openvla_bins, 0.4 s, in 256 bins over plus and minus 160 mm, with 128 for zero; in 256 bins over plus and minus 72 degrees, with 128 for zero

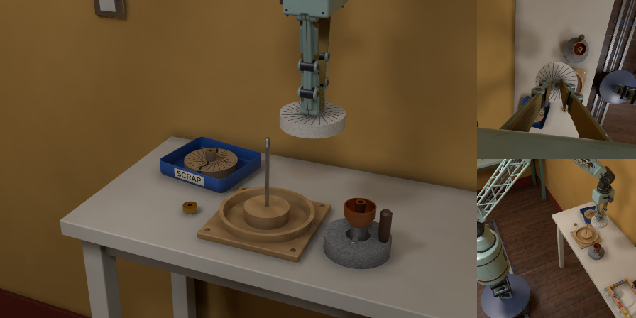R 135 -109 1164, 2 89 45, -41 42 -81, 23. Camera 661, -1 -90 -44

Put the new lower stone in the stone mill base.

75 134 110 128 128 128 0
